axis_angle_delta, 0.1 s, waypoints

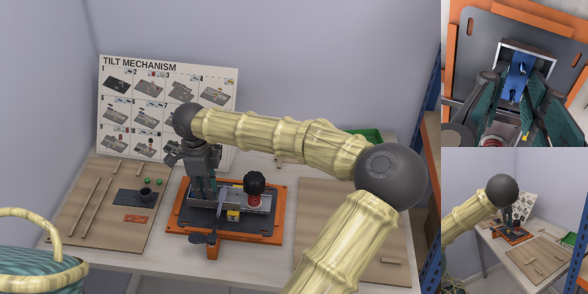R 669 -144 59, -2 -10 -100, 100 -7 -1, 27. Camera -174 -304 967, 74 10 -66, 10 -99 -4

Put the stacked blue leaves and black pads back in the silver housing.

position: 0.0 0.2 2.3; rotation: 0.00 -0.90 -0.44 0.1; gripper: 2.7
